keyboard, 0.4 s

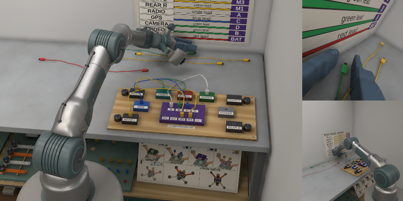R 152 1147 1687, 86 42 30, 36 -9 -93, 30. Base. Camera 1964, -2 65 76, 100 3 0

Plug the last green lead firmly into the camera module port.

> d5 f3 w1 i1 q12 l1
